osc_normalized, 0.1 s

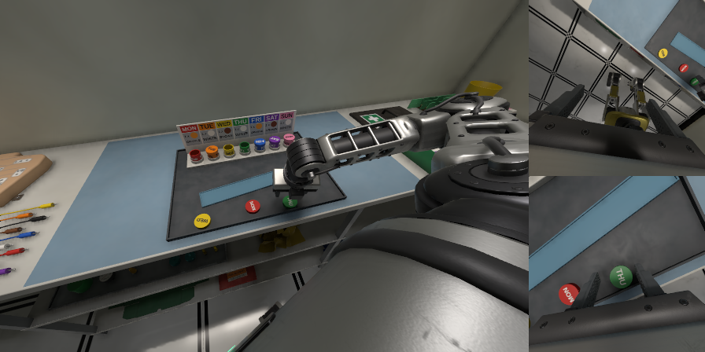R 325 -307 48, 28 -20 -94, -59 -81 -1, 62. L 305 154 373, 0 0 -100, 0 -100 0, 110. Base. Head -37 46. Camera 105 -48 461, 56 -42 -72, -60 -80 0

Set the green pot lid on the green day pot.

[-0.016, 0.005, -0.008, 0.000, 0.000, 0.000, -0.13, 0.000, 0.000, 0.000, 0.000, 0.000, 0.000, -1.00, 0.000, 0.000, 0.000, 0.000, 0.000]
